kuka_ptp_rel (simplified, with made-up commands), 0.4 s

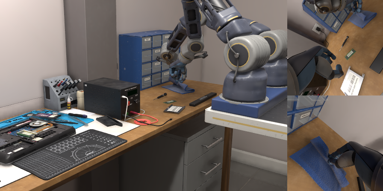R joints 8 67 -10 69 136 -50 -54, 787 -400 801, 10 -10 -99, -25 -97 7, 0, tips 13 30 105, 18 41 105, 4 42 105, -10 38 102. L joints -6 39 34 126 -119 36 130, 616 -112 874, 0 0 -100, -98 18 0, 12, tips 14 -22 90, 14 -57 92, 6 -36 62, -9 -34 55. Torso joints 528. Camera -233 1266 1238, 58 -77 -26, -80 -61 0

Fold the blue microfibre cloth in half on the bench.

R: PTP_REL {A1 -2.57, A2 2.84, A3 -1.61, A4 -1.27, A5 0.85, A6 0.74, A7 2.05}
R: SET_thumb({thumb_x -1.0, thumb_y -5.2, thumb_z 6.8})
R: SET_index({index_x 1.0, index_y 4.4, index_z 3.2})
R: SET_middle({middle_x 0.0, middle_y 3.2, middle_z 1.7})
R: SET_ring({ring_x -0.5, ring_y 2.6, ring_z 0.5})
L: PTP_REL {A1 0.00, A2 -0.07, A3 0.00, A4 0.01, A5 0.07, A6 -0.03, A7 -0.04}
L: GRIP(12.2)
